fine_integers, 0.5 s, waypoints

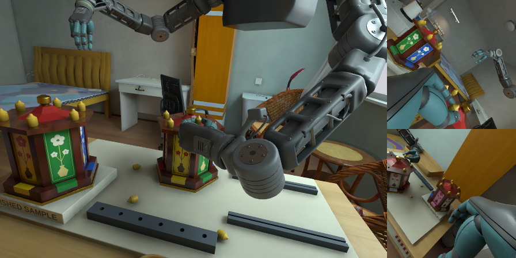R 571 -338 1146, 0 0 -100, 50 87 0, 63, tips 15 8 124, 23 86 125, 6 86 126, -10 40 66. L 425 202 991, -64 -77 0, -77 64 7, 5, tips 15 -33 124, 16 -60 125, 6 -45 63, -10 -43 56. Base. Camera 727 579 1143, -57 -75 -34, -81 58 8
57124,-33847,114552,-8093,-30348,-21,6289,1519,800,12408,2337,8561,12546,598,8616,12552,-995,3985,6590,42521,20242,99083,7325,-14324,6308,480,1506,-3287,12406,1551,-6031,12536,641,-4503,6341,-1012,-4279,5594,0,0,0

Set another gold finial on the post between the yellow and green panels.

57111,-33845,114534,-8092,-30347,-9,6289,1519,800,12408,2337,8561,12546,598,8616,12552,-995,3985,6590,42539,20207,98088,7304,-14344,6335,0,1605,-4609,12023,1751,-4741,12131,634,-4453,6367,-1008,-4202,5656,1,0,0
